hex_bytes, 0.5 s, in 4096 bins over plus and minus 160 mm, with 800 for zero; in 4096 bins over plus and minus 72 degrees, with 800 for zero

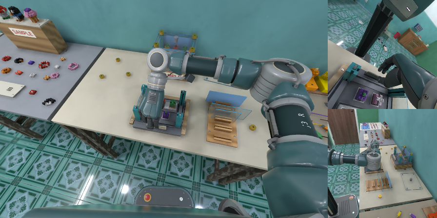R -29 467 245, -2 100 -7, -28 -7 -96, 13, tips 15 33 125, 23 60 126, 6 61 125, -10 41 66, -21 39 59. Base. Head 2 57. Camera 541, 0 84 55, 100 0 0

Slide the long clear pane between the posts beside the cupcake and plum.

8CB7C65737E67DEA31DC9800800800800800800800800800800800800800800800800800800800800
